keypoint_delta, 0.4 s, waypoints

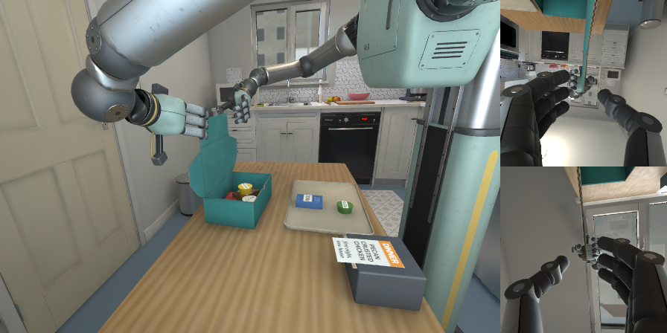R -73 84 809, -27 34 -90, 96 -1 -29, 36, tips 0 -28 145, 23 26 147, 0 26 147, -23 26 147. L -143 81 560, 27 34 90, -96 1 28, 35, tips 0 27 145, 23 -26 147, 0 -26 147, -23 -26 147. Base. Camera 359, -1 32 95, 100 4 0

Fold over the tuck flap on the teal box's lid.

R496508478514501497487502505t500508500i500492500m500492500r500492500 L507508526514500496486501504t500492500i500508500m500508500r500508500 B500500500
